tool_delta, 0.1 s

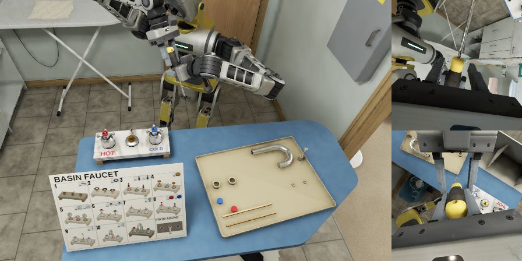R -56 613 843, 33 86 -39, -62 -12 -78, 32. L -41 640 826, -53 56 63, -76 0 -64, 50. Base. Camera 1040, 4 76 64, 100 -5 0

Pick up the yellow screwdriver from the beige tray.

R500500500500500500490 L500500482 B500500500
